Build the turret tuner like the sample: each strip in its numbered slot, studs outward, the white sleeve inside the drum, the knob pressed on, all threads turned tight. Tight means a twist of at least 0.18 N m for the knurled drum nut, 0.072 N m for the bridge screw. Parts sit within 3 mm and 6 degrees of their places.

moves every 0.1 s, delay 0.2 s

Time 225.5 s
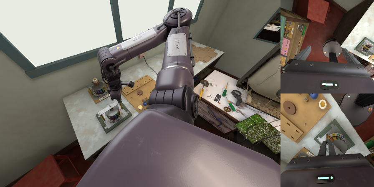C550 R471625337500600500504500400008e538529355 L386573241500600500544500590110e426497176 E437550

R501500499500539500508
R501500499500522500500
R501500499500510500500
hold
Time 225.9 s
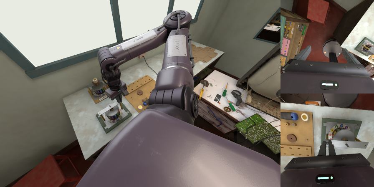C550 R471625337500600500432500427008e539530355 L386573241500600500544500590110e426497176 E437550

hold
hold
hold
R501500499500475500500
R501500499500451500500e498498500
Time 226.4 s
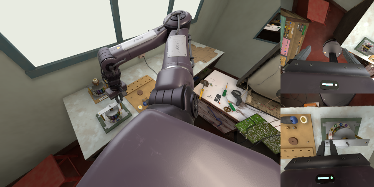C550 R471625337500600500428500431016e539531355 L386573241500600500544500590110e426497176 E437550

R500500499500443500500
R501500499500443500500
R500500499500443500500
R500500499500443500500
